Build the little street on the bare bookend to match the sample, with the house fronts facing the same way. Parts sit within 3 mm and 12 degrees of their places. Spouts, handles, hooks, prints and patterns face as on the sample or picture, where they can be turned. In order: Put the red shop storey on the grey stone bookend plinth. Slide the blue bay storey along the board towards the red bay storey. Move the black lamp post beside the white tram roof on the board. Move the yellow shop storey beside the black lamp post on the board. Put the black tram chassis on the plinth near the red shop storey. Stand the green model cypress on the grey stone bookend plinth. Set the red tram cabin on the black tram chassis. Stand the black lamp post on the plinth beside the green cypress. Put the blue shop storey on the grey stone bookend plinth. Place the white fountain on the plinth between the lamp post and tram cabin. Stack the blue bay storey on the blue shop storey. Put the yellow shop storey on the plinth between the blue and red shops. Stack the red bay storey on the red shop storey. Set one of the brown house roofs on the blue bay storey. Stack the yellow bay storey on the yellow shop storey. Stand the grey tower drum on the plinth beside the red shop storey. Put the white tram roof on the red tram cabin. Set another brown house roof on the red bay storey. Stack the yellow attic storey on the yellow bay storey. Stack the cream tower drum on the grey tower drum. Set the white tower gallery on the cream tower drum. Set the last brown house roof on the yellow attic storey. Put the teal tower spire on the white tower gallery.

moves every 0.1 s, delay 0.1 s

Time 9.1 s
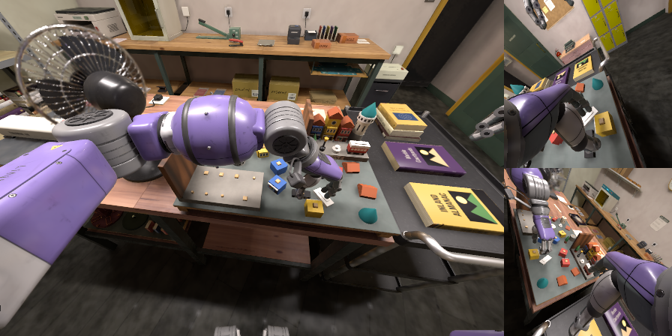C549 R609544300500600500452500588096t515488623i521606624m504606625r487607622e624553234 L542589312500600500402499480053t515487624i524420625m506420625r490459566e443544305 E500549

L516498517500480500500
L517498516501480500500
L517498517501480500500e522496502
L517499517501479500500e524496501
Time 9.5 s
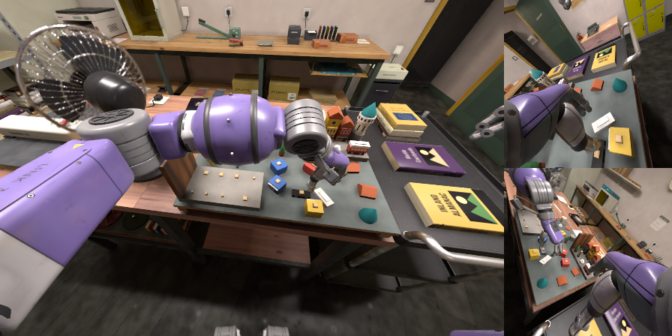C549 R609544300500600500452500588096t515488623i521606624m504606625r487607622e624553234 L549588319500600500412500453053t515487624i524420625m506420625r490459566e451544306 E500549

L516499517500480500500e524497500
L517500517500480500500
L517501517500480500500
L517501516501480500500
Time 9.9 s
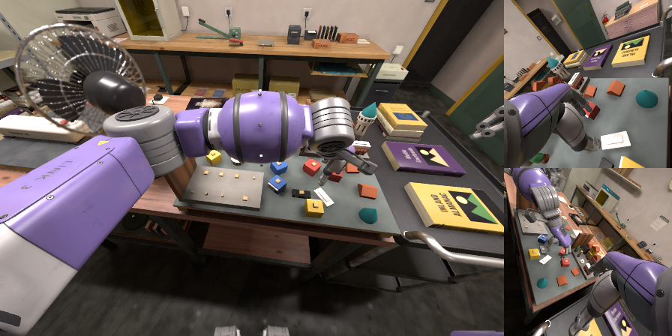C549 R609544300500600500452500588096t515488623i521606624m504606625r487607622e625553234 L557588327500600499431499427053t515487624i524420625m506420625r490459566e464543305 E500549

L517502516501480500500
L517503517501479500500
L516504516501481500500
L513504513501484500500
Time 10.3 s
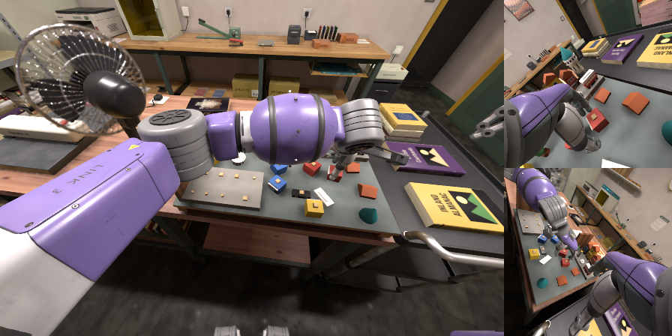C549 R609544300500600500452500588096t515488623i521606624m504606625r487607622e625552234 L563589333500600500452500412053t515487624i524420625m506420625r490459566e473543303 E500549

L510505510500488500500
hold
L502502502
L500500500
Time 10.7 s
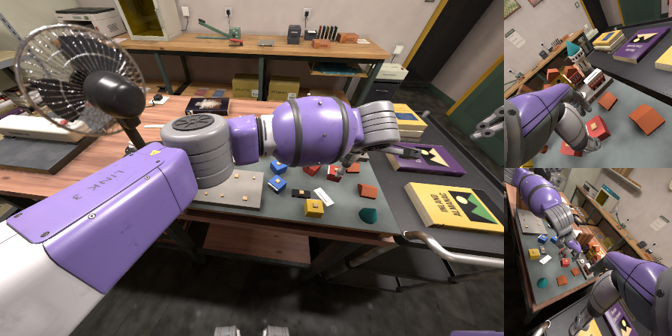C549 R609544300500600500452500588096t515488623i521606624m504606625r487607622e624553234 L566591336500600499465499406053t515487624i524420625m506420625r490459566e482543301 E500549

hold
L500500500
L500504500
L500508499500499500500
L500513499
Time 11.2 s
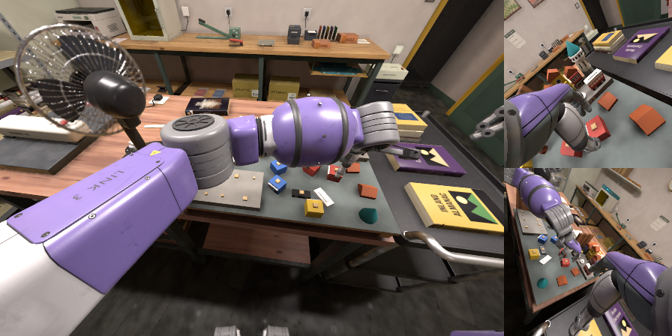C549 R609544300500600500452500588096t515488623i521606624m504606625r487607622e625553234 L566592336500600500464500407053t515487624i524420625m506420625r490459566e482544300 E500549

L501516500e501505498
L501515500
L500510500t500497500i500503500m500503500
L500507500t500495500i500505500m500505500
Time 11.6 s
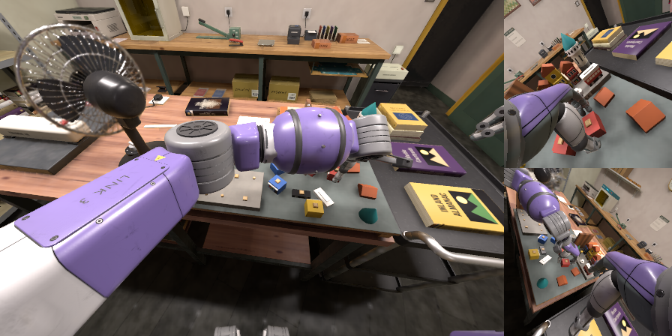C549 R609544300500600500452500588096t515488623i521606624m504606625r487607622e625553234 L566597336500600500465500406053t515487624i524420625m506420625r490459566e483545300 E500549

Lt500495500i500505500m501505500
Lt500495500i500505500m501505500
Lt500496500i500505500m500505500
Lt500496500i500505500m500505500
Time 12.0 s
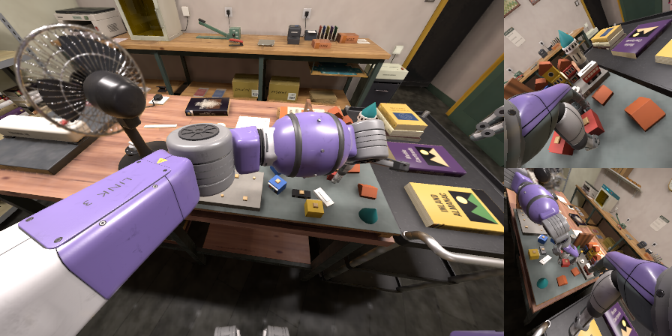C549 R609544300500600500452500588096t515488623i521606624m504606625r487607622e625553234 L566599336500600500465500406040t515481624i524426625m507426625r490459566e483546300 E500549

Lt500499500i500505500m500505500
L500497500t500494499i500502499m500503499
L500492500t501482496i499507498m499507497r500500497
L500486500t502470491i498512497m499512495
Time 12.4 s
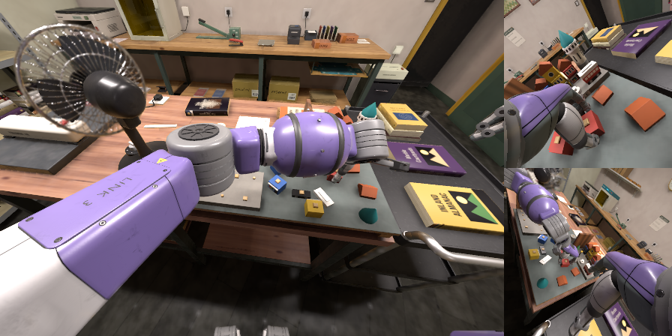C549 R609544300500600500452500588096t515488623i521606624m504606625r487607622e625553234 L566598336500600500465500406037t515482625i524429625m507429626r490459566e483546300 E500549

L499483500t503468490i498514496m499514494r500500497
L495481500501497500500i498516496m500515494r500500497
L489481499501493500500r500500497
L482482499500487500500m500515495r500500497
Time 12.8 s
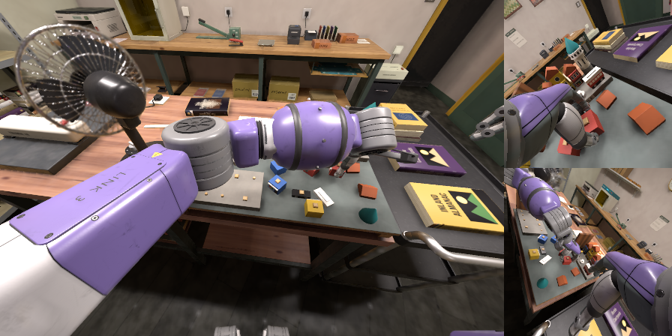C549 R609544300500600500452500588096t515488623i521606624m504606625r487607622e624553234 L565591336500600500468500405034t515479624i523429625m506430625r490459562e481543301 E500549

L475485499500483500500r500499497e488493505
L471489499500481500500e487493505
L471492498500481500500r500499497e487489506
L471494498499480500500e488487506
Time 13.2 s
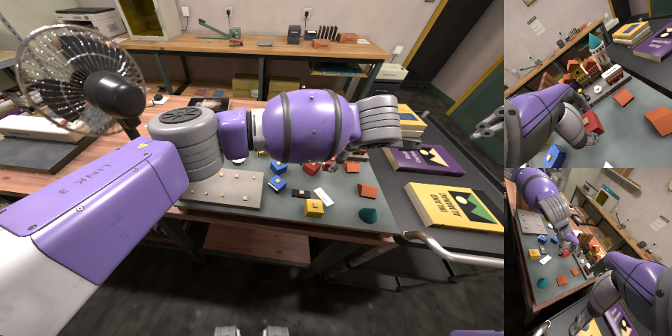C549 R609544300500600500452500588096t515488623i521606624m504606625r487607622e624553234 L555586336501600501491501400034t515478624i523429625m507429625r490458558e476540303 E500549

L470495498499480501500e489490505
L471496498500480501500t502469490i499516496r500499499e490488504
L471499499500480500500e489490503
L471500499500480500500e490495502
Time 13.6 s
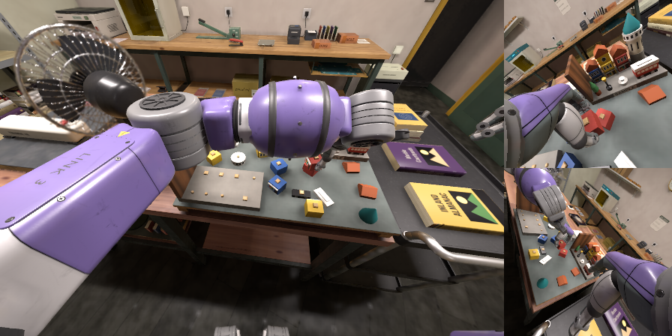C549 R609544300500600500452500588096t515488623i521606624m504606625r487607622e625552234 L543583335500600501519501402034t515478624i524429625m507429625r490457556e471535305 E500549

L471501499499481500500e490495503
L471502498499481501500e490493503
L471502499500480501500e490494502
L472501498500480500500e490492502
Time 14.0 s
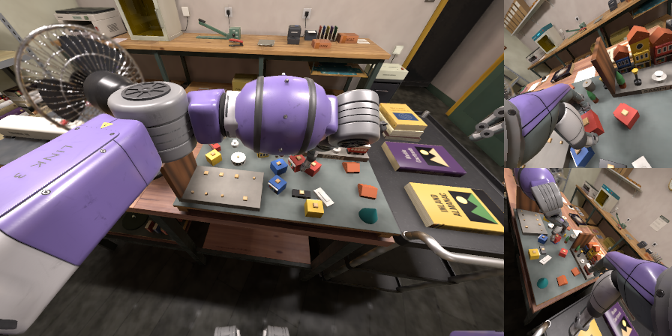C549 R609544300500600500452500588096t515488623i521606624m504606625r487607622e625552234 L531584334500600500545500411034t515478624i524430625m507429625r490457556e466533306 E500549

L471503498499480500500e489493502
L471503498499481501500e488490502
L471503499500481501500e489485501
L472504499500481500500e489483501
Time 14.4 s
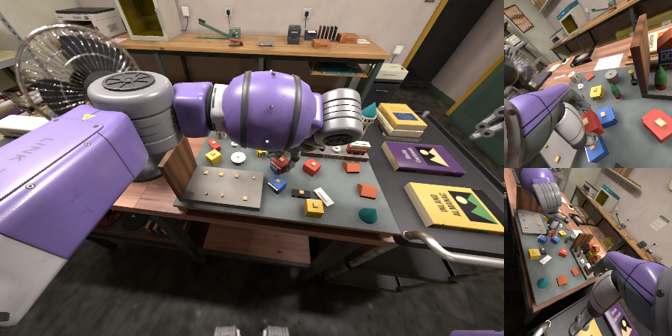C549 R609544300500600500452500588096t515488623i521606624m504606625r487607622e625553234 L519585333500600500568500427034t515478624i524430625m507429625r490457556e461529307 E500549

L471503499500480500500t504469490e489481501
L471504498499480500500e489482500
L471504498499480500500e490482499
L472504499500481500500e490481498
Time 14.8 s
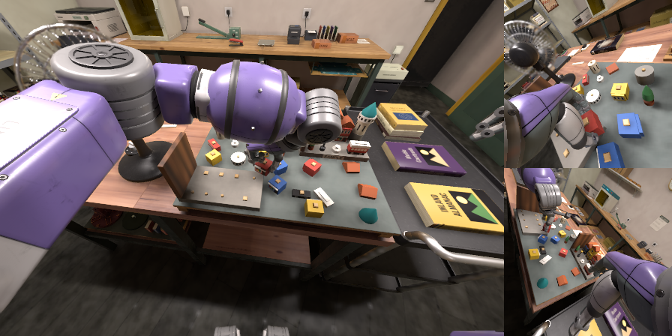C549 R609544300500600500452500588096t515488623i521606624m504606625r487607622e624553234 L508587333500600500584500446034t515478624i524430625m507429625r490457556e458523307 E500549

L471506499499481501500e491485499
L471506499499481501500e487491499
L471506499500481500500
L478506499500485500500
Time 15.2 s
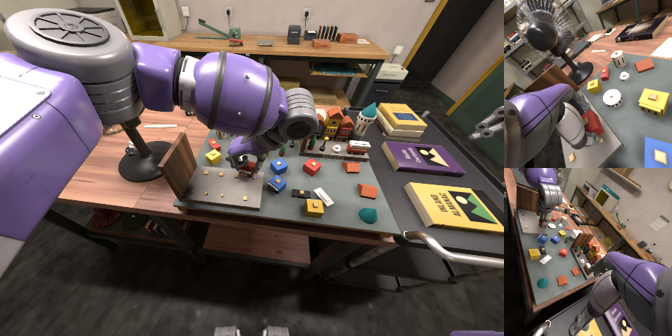C549 R609544300500600500452500588096t515488623i521606624m504606625r487607622e624553234 L496589332500600500596500471034t515478624i524430625m507429625r490457556e453518307 E500549

L485508498500490500500
L493505499500495501500
hold
hold
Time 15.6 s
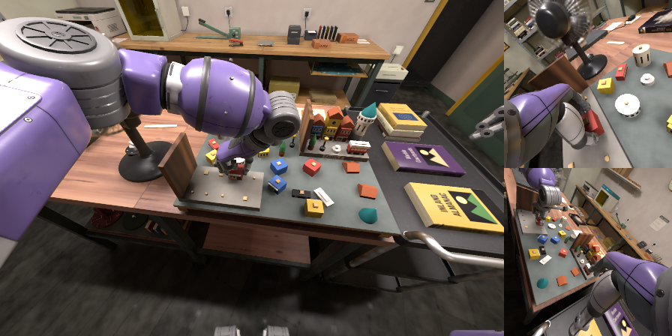C549 R609544300500600500452500588096t515488623i521606624m504606625r487607622e625553234 L490592332500600500599500487034t515478624i524430625m507429625r490457556e449519307 E500549

hold
L501501500
L501502500
L501503500
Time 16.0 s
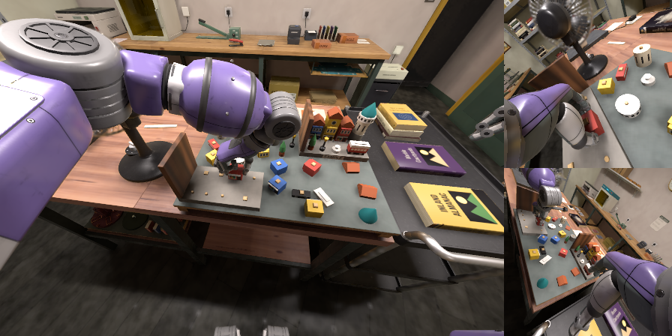C549 R609544300500600500452500588096t515488623i521606624m504606625r487607622e624553234 L490592332500600500599500487034t515478624i524430625m507429625r490457556e449520307 E500549

L500503500
L500504500
L500506500
L500510500
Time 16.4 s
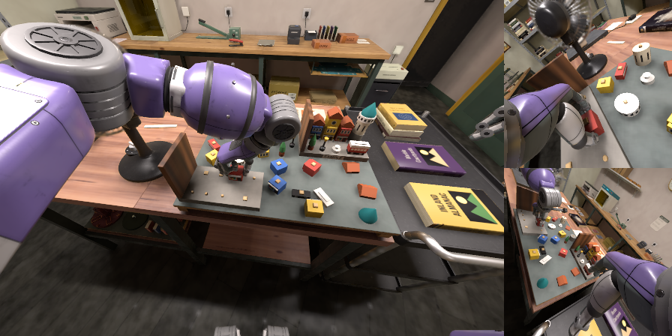C549 R609544300500600500452500588096t515488623i521606624m504606625r487607622e624553234 L490593332500600501599500487034t515478624i524430625m507429625r490457556e450521307 E500549

L500513500
L500511500
hold
hold
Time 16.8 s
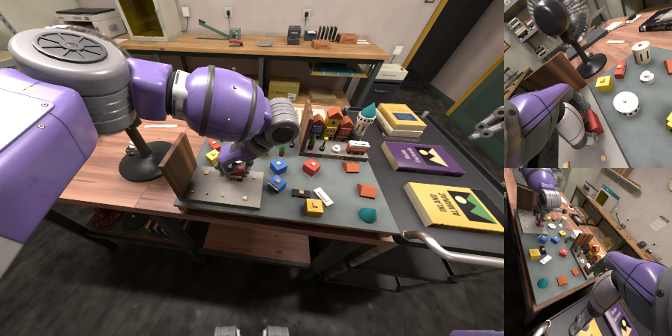C549 R609544300500600500452500588096t515488623i521606624m504606625r487607622e624553235 L490594332500600501599501487034t515478624i524430625m507429625r490457556e450522307 E500549

L500505500t502476493i498512497m499512496
L500502500t501492498i499504499m500504499
L500501500t500501500i500499500m500499500
L500501499499500500500t500501500
L500500499t500501500i500498500m500498500
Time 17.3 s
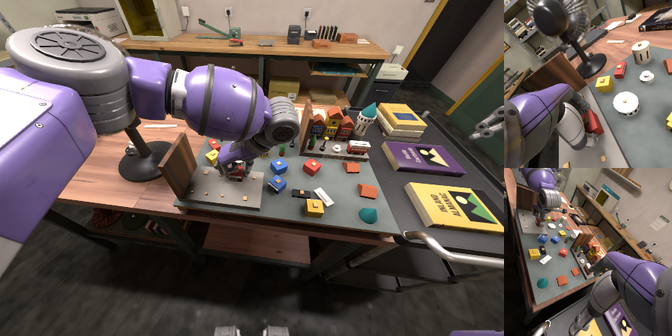C549 R609544300500600500452500588096t515488623i521606624m504606625r487607622e625553234 L490594332500600500599500487038t515481624i524428625m507428625r490457556e450521307 E500549

Lt500501500i500498500m500498500
L500499500t500505500i500494500m500495500r500501502
L500498500t500506500i500494500m500494500r500501505
L500495500t500504500r500501505
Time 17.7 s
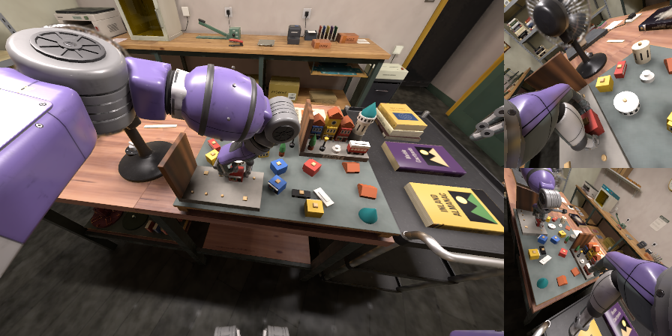C549 R609544300500600500452500588096t515488623i521606624m504606625r487607622e625553234 L490594332500600500599500487047t515485624i524422625m507423625r490458558e449521307 E500549

L500492500r500501506
L500487500t500501500i500498500m500498500r500501505e500490499
L501484500500501500500r500501504e502483498
L504483502500504500500e505478497
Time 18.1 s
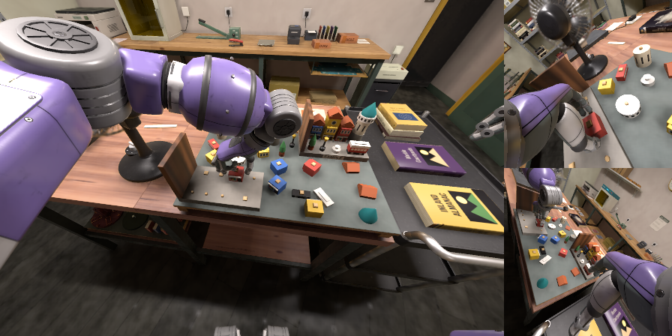C549 R609544300500600500452500588096t515488623i521606624m504606625r487607622e625553234 L490590332500600500599500487052t515487624i524420625m507420625r490459564e449519307 E500549

L509485503500508500500e507481497
L516489505500513500500
L521493507500517500500
L523496508500519500500
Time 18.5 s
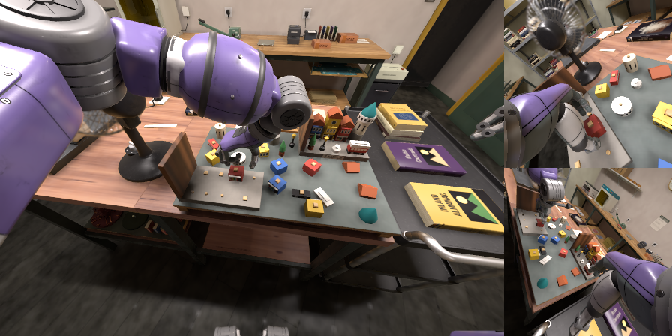C549 R609544300500600500452500588096t515488623i521606624m504606625r487607622e625552234 L496584334500600500595500470053t515487624i524419625m507419625r490460566e453512305 E500549

L523500508500519500500
L523503507500519499500
L523505507500519499500
L523507507500519500500
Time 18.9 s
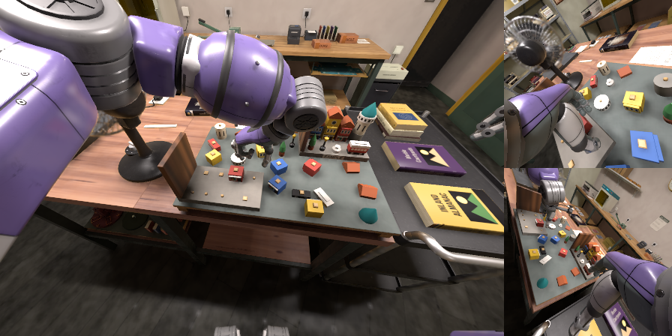C549 R609544300500600500452500588096t515488623i521606624m504606625r487607622e625552234 L505584337500600500584500445053t515487624i524419625m507419625r490460566e458512305 E500549

L523508508500519500500
L523508508501519500500
L522508507501519499500
L522508507500519499500e504511501
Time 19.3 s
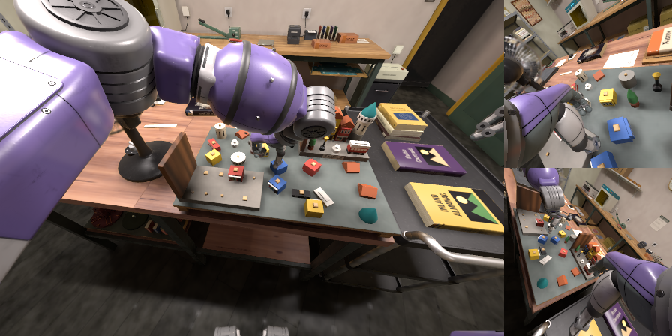C549 R609544300500600500452500588096t515488623i521606624m504606625r487607622e625552234 L514587340500600500569500427053t515487624i524419625m507419625r490460566e462513305 E500549

L522508507500519500500e503517502
L519506506500515500500e502516502
L513505504500511499500e501512502
L507502503e499506501
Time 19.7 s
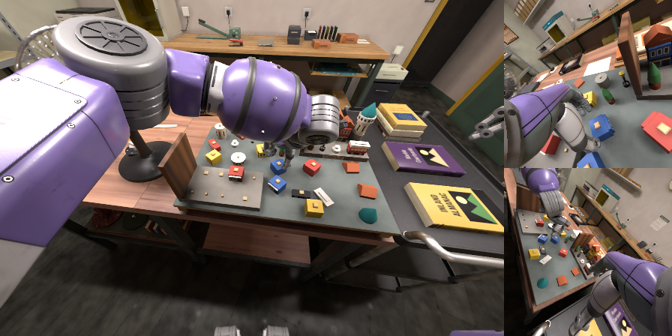C549 R609544300500600500452500588096t515488623i521606624m504606625r487607622e624553234 L522590342500600499549500413053t515487624i524419625m507419625r490460566e464519306 E500549

L502501501501502500500
L500501500
L500500500500500500500
hold
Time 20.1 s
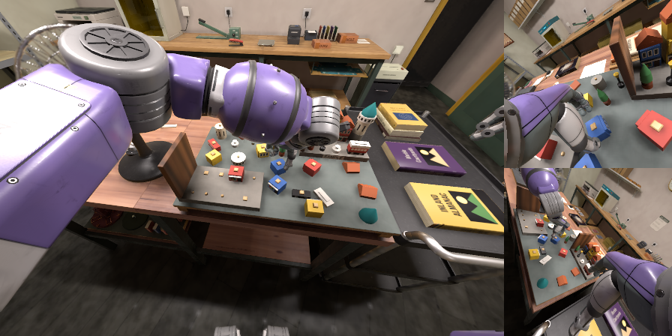C549 R609544300500600500452500588096t515488623i521606624m504606625r487607622e625553234 L523591343500600500546500411053t515487624i524419625m507419625r490460566e464521306 E500549

hold
L499504500
L500509500e498512501
L500514500500499500500e498520501
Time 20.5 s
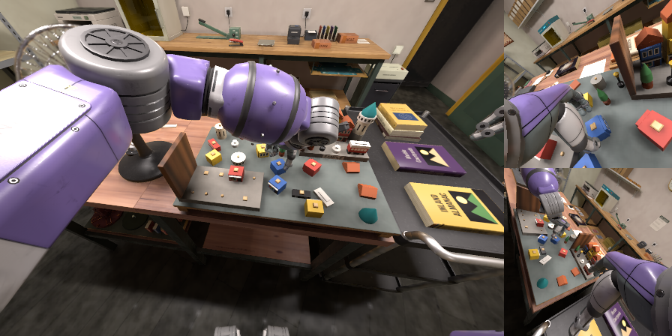C549 R609544300500600500452500588096t515488623i521606624m504606625r487607622e625553234 L523592343500600500546500411053t515487624i524419625m507419625r490460566e463521306 E500549

L500516500e498523501
L500514500e498520500
L500511500t500497500i500503500m500503500e498516500
L500506500t500495500i500505500m500505500
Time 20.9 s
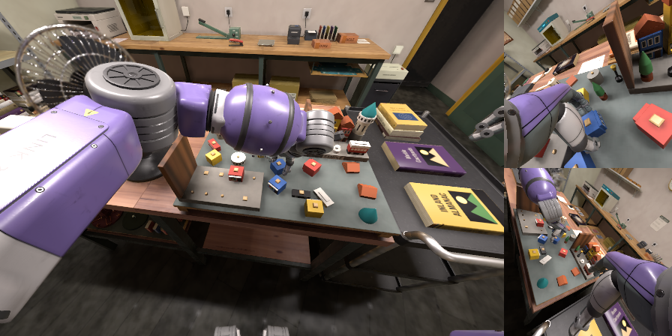C549 R609544300500600500452500588096t515488623i521606624m504606625r487607622e624553234 L523598343500600500547500412052t515487624i524420625m507419625r490460566e463530307 E500549

Li500505500
L500501500t500496500i500505500m500505500
Lt500497500i500505500m500505500
Lt500497500i500505500m500505500
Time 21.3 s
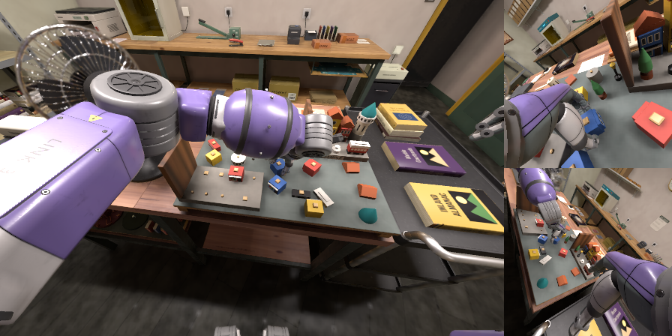C549 R609544300500600500452500588096t515488623i521606624m504606625r487607622e624553234 L523599343500600500547500412039t515481624i524427625m507427625r490460566e463532307 E500549

L501499500500499500500t500497500i500505500m500505500
L506496501500492500500t500498500i500501500m499501500e510507498
L512494502500485500500t501491499i499503499m499503499r500500499e521513496
L515494502500482500500t501484497i499505499m499505498r500500497e527517494
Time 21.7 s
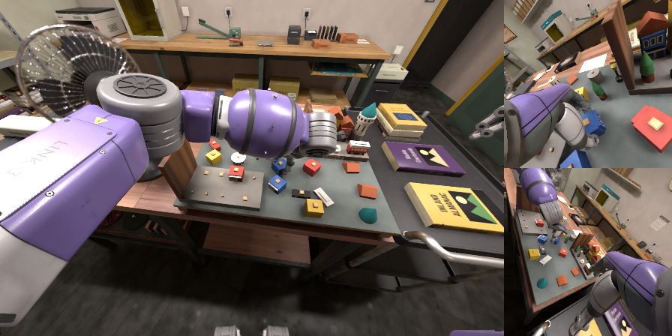C549 R609544300500600500452500588096t515488623i521606624m504606625r487607622e625553234 L525598343500600500556500417037t515481624i524429625m506429625r490460566e467534306 E500549

L514495501500483500500t501483496i499507498m500507497e527515493
L508497500500489500500t501483496i499509498m500509497r500500497e518509494
L503499500500495500500i499510498r500500497
hold
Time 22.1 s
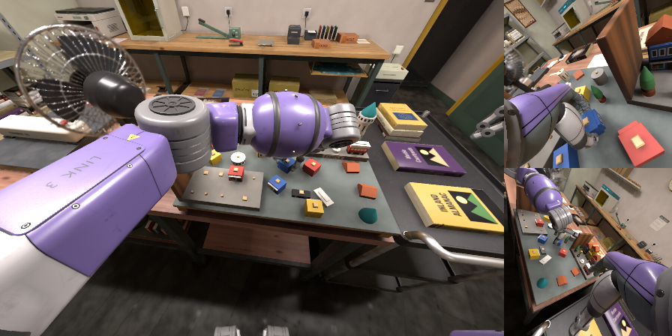C549 R609544300500600500452500588096t515488623i521606624m504606625r487607622e624553234 L529596344500600500569500427035t515479624i524429625m506429625r490460562e474538304 E500549

Lr500500497
L500501500
L499504500501501500500r500499497
L498507500501502500500
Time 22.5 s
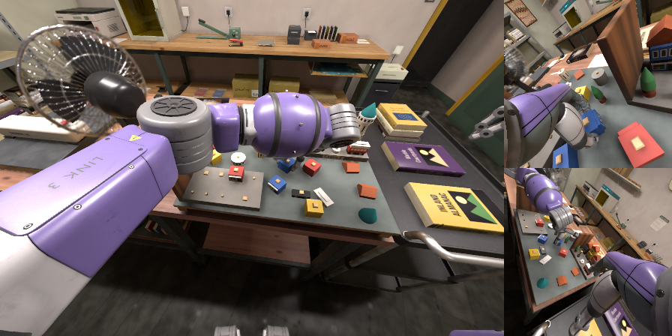C549 R609545300500600500452500588096t515488623i521606624m504606625r487607622e624553234 L529597344500600500569500427035t515479624i524429625m506429625r490459558e474539304 E500549

L499507500
L500505500m500508498r500499499
L500503500
hold
